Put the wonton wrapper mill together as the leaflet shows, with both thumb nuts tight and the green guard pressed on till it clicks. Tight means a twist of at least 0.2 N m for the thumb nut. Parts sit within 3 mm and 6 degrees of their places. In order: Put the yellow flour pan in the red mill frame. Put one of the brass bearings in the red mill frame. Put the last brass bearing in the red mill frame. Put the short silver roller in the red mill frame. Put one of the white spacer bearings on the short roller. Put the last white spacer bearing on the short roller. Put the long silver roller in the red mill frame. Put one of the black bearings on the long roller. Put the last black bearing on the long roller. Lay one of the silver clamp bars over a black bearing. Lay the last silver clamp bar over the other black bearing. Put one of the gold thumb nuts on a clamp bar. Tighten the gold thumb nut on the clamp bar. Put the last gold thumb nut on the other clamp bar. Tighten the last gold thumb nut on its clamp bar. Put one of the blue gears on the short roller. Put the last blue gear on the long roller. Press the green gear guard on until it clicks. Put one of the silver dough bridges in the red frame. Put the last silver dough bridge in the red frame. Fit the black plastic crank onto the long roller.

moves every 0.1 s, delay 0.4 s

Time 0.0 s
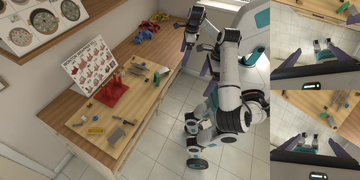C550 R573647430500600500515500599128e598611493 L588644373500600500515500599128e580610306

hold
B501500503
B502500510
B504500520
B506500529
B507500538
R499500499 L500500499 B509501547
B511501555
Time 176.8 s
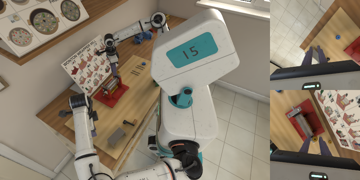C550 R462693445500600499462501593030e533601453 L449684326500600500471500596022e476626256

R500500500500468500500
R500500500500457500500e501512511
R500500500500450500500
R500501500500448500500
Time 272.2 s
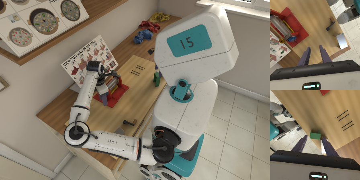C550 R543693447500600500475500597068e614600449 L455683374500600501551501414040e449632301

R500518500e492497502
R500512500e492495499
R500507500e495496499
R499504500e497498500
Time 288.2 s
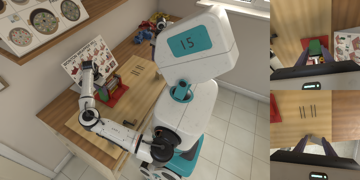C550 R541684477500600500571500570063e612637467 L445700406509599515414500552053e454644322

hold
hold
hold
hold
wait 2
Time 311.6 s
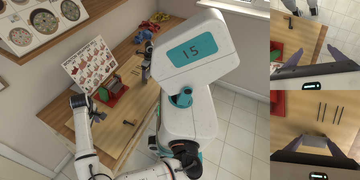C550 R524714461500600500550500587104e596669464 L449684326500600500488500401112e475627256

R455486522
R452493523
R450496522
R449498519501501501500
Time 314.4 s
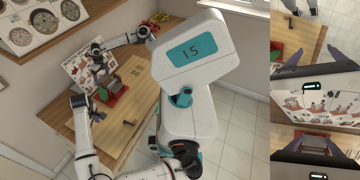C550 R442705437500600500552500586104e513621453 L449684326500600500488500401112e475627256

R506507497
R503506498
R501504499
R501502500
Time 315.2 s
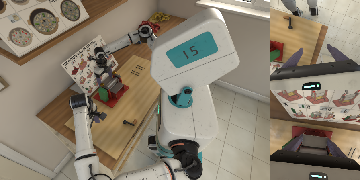C550 R447709435500600499551500586104e516622456 L449684326500600500488500401112e475627256

R500502500501500500500
R499504499
R499505499
R500505500
R500504500
hold
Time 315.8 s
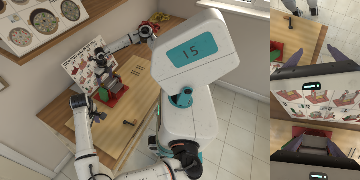C550 R447710434500600500552500586104e516622456 L449683326500600500488500401112e475627256

R500500500
hold
hold
R500501500500500500514
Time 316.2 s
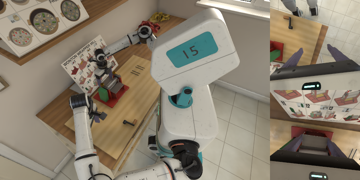C550 R447712435500600500551500586104e515623456 L449684326500600500488500401112e475627256

R500501500500500500508
hold
hold
hold
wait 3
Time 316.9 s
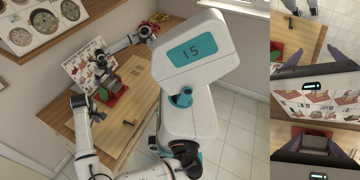C550 R447712435500600500551500586112e515623456 L449684326500600500488500401112e475627256

R500494500 L506500504500503500460
R500487500 L514500510500508500460
R499482501 L526503518500518500460
R497480502 L534508524500526500500
R494478505 L536512526500531500500
R494478509 L535513525500533500460
R498483517 L532513523500534500463
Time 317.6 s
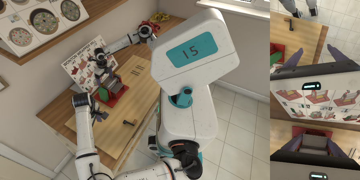C550 R447708435500600500551500586112e516621456 L453684329499600500479500402112e475627258

R506490525 L530513521500535500500
R516495536 L530513521500534500500
R524495544e529508522 L529514521500534500500
R530495546 L529516520500534500500
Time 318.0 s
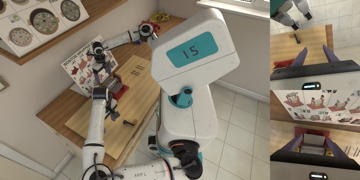C550 R445700437500600500552500586112e516619455 L467688339499600500441499420072e473628264

R533494546 L529517520500534500500
R537491543 L529519521500534500500
R541489538 L530523521500533500500
R546488528 L527525519500529500500
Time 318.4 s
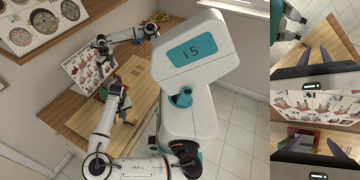C550 R453696455500600500551500586112e529621464 L482695349498600500405498468034e470633277

R548487516 L522526515500524500500
R543489504 L514522510500516500500
R535492497 L508516506500510500500
R524495494 L503511502500505500500
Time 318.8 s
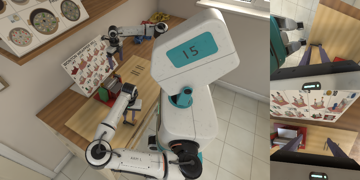C550 R470692473499600500551501586112e548627472 L495705358498600501402498519034e470639289

R515497494 L500506500501502500500
R509498496 L500503500
R505498498 L500501500500500500500
hold
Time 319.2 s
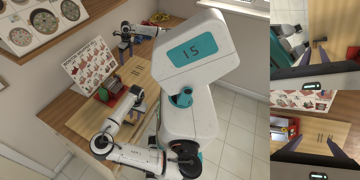C550 R487688474499600500551501586112e561639475 L501714362498600500409498541034e471643294

R500500499
R500500499
hold
hold
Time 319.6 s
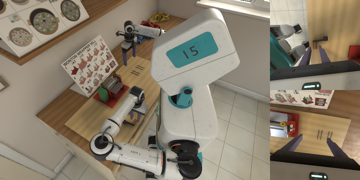C550 R491687473500600500551500586112e563642476 L501715363498600501409497542034e471643294

L499505500500501500500
L499511499
L499516499
L500517500
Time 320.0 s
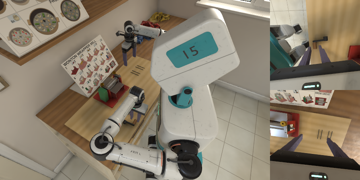C550 R491687472500600500551500586112e562641476 L501715362498600501409497542034e471643294

L500515500
L500511500
L500507500
L500503501
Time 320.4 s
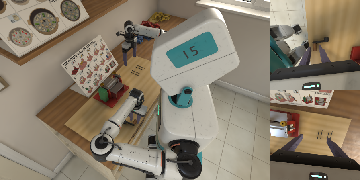C550 R491687472500600500551500586112e562641476 L501721362498600501410497543034e470646294

L500501500
hold
L500500500500500499476
hold
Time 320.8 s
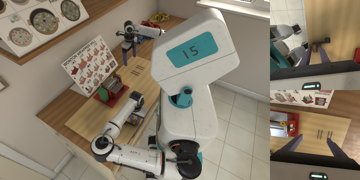C550 R491687472500600500551500586112e562641476 L501724362498600501410497543034e470648294

L500500500500500500500
hold
hold
hold
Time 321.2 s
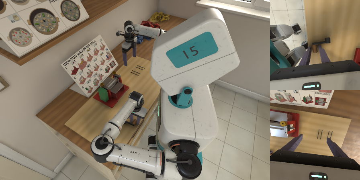C550 R491687472500600500551500586112e562641476 L501724362498600501410498543029e470648294

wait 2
L500492500
L497483499500497501500
L485476494500487503500
L472474488499476504500
L464481484499470505500e499481482
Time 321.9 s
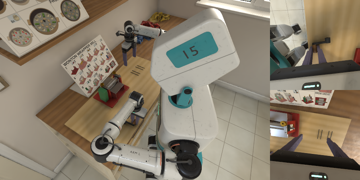C550 R491687472500600500551500586112e562641476 L501724362498600501410498543019e470648294

L461490483500468506500
L463498484500472506500
L468504486500477506500
L476508490501484505500
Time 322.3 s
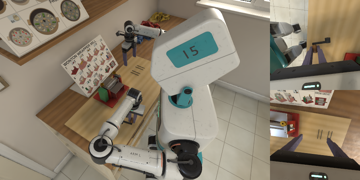C550 R491687472500600500551500586112e562641476 L492714359494600500402494518019e470640288

L485509494501491503500
L493508497500495501500
L498505499
L500503500500499501500
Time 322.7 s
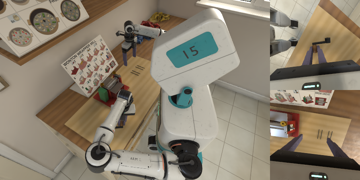C550 R491687472500600500551500586112e562641476 L477714352486599496403485478019e469639281

hold
hold
hold
hold
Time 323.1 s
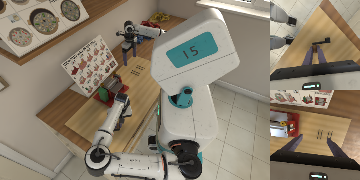C550 R491687472500600500551500586112e562641476 L474717351485599495405484472019e469640281

B500500497
B500500490
B500500479
R501500501 B500500468
L500500501 B500500459
B500500450
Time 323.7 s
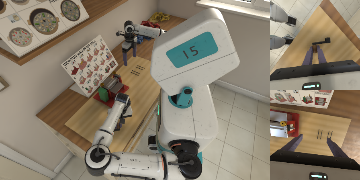C550 R492687473500600500552500585112e564641476 L474717351484599495405483472019e469640282

R501500500 B500500442
B500500435
L501500501 B500500430
B500500426
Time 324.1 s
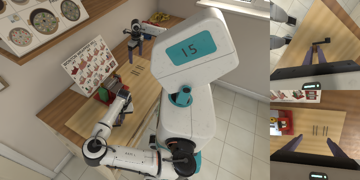C550 R507687480500600500561500579112e582642475 L476717361484599497403483482019e463640295

R501500500 B500500424
B500500423
B500500424
B500500427
